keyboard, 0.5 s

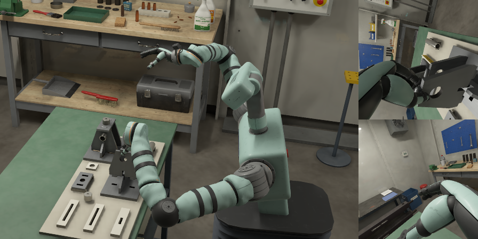R -83 838 1925, -88 41 -24, -31 -11 94, 81, tips 13 -10 103, 18 89 104, 3 90 105. L -140 1063 1605, -50 85 16, -25 4 -97, 3, tips 14 -32 105, 18 -48 105, 3 -48 105. Base. Camera 1241, 3 49 87, 100 -6 0

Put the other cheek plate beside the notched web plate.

L> f12 x3
